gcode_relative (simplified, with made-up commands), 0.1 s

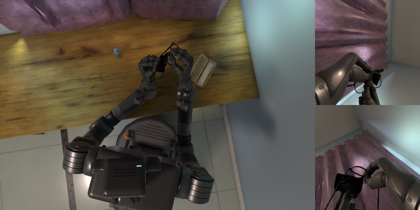R 484 -23 400, 41 81 41, 43 -57 70, 0, tips 15 42 123, 22 55 124, 6 56 124, -10 43 56, -22 42 51. L 440 26 388, 25 -58 78, -50 -76 -41, 0, tips 12 -36 126, 25 -48 125, 7 -51 128, -10 -43 56, -22 -42 51. Base. Camera 186 -44 1313, 9 3 -100, 23 -97 -1

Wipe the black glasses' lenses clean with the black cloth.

T1 G91 G1 X-0.1 Y-0.1 Z0.4 A0.5 B0.3 C-0.1 S0.0
T2 G91 G1 X-0.9 Y-0.3 Z-0.3 A-0.7 B0.6 C0.8 S0.0
